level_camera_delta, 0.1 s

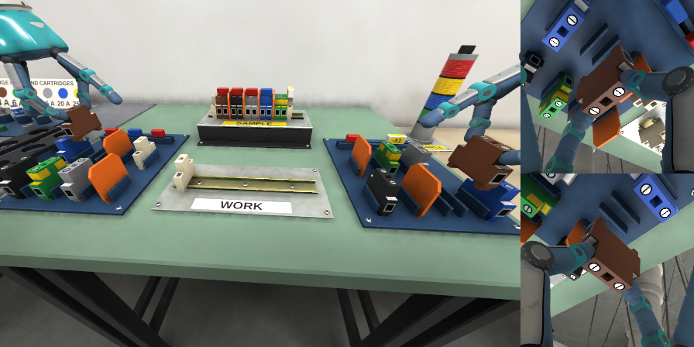R 271 101 199, -24 97 3, -7 1 -100, 33, tips 0 -22 122, 86 0 116, 0 24 123, -86 0 116. L -320 101 328, 15 99 -1, 7 0 100, 33, tips 0 22 121, 85 0 117, 0 -24 122, -85 0 116. Base. Head 7 36. Camera 206, 0 59 81, 100 0 0

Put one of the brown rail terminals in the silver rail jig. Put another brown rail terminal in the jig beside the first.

R500490500500500500485t500526484i494500503m500462474r506500503 L500490500500500500485t500468478i497500502m500543463r506500503 B500500500
